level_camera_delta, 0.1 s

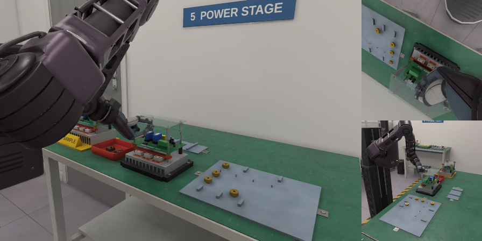R -90 179 671, 76 -6 65, 5 100 3, 0, tips 13 34 104, 20 44 105, 6 44 104, -9 36 47, -18 35 43. Base. Camera 324, 1 24 97, 100 -2 0

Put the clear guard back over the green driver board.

R501501501t502518492i497492496m499493497r500500500l501499501 B500500500
